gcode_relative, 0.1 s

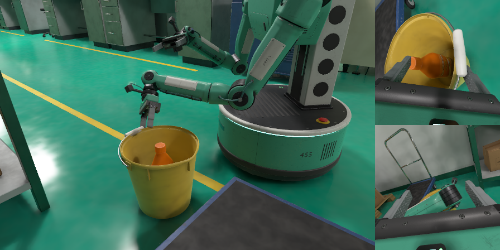R 519 -59 535, 47 88 -7, 85 -47 -24, 110. L 612 201 277, 13 73 -68, 38 -67 -64, 104. Camera 499 1074 732, -5 -89 -46, -100 7 -3

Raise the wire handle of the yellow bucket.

T2 G91 G1 X-1.8 Y1.1 Z8.9 A-1.2 B-1.8 C0.4 S104.0
